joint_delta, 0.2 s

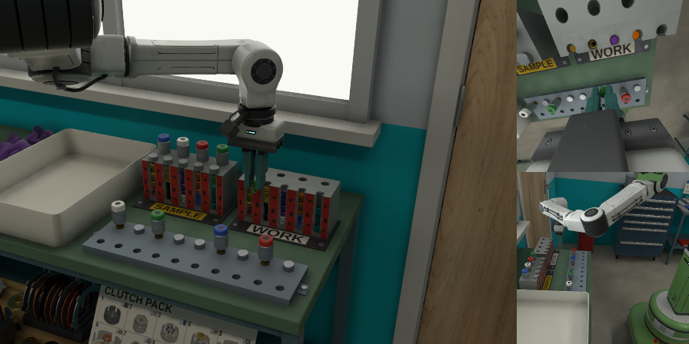R joints -45 67 95 95 -67 -87 -51, 776 -63 946, -1 0 -100, -1 -100 0, 12. Torso joints 547. Base. Camera -131 -412 1434, 84 32 -44, 36 -93 2

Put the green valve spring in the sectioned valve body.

R590502468419495504498497 T501 B500500500
